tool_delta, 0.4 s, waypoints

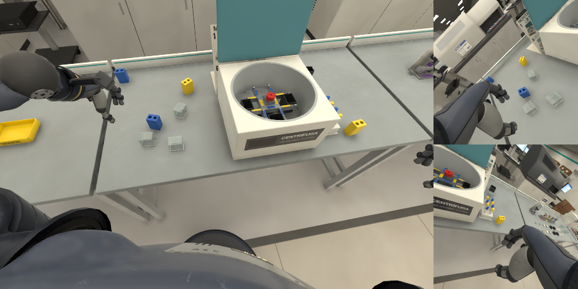R 479 388 168, -1 100 -1, 36 1 93, 43, tips 15 18 125, 24 76 125, 7 76 125, -10 40 66, -21 39 60. L -288 390 357, 0 100 0, 1 0 -100, 50, tips 15 -14 125, 23 -79 126, 6 -79 126, -10 -40 66, -21 -39 60. Base. Camera 665, 0 85 53, 100 0 0

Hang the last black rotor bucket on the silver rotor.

R500500500t500500500i500501500l500500500 L447515496500500508501t500500500i500500500m500500500r500500500l500500500 B500500500
